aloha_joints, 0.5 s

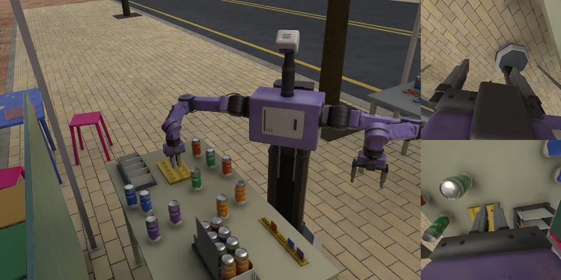R joints 125 98 58 117 48 117 -68, 392 -453 153, 0 -1 -100, 76 -65 1, 16. L joints 122 98 75 129 -33 -134 83, 351 389 230, 0 0 -100, 0 -100 0, 94. Torso joints 740. Base. Camera 1557 291 1057, -79 -37 -49, -40 92 -6
[2.138, 1.707, 1.306, 2.249, -0.571, -2.344, 1.443, 1.00, 2.179, 1.704, 1.021, 2.034, 0.832, 2.034, -1.195, 0.17, 0.740, 0.000, 0.000, 0.000]

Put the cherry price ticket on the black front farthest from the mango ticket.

[2.138, 1.708, 1.305, 2.249, -0.571, -2.344, 1.441, 1.00, 2.106, 1.205, 0.999, 2.106, 1.178, 1.702, -0.553, 0.17, 0.740, 0.000, 0.000, 0.000]
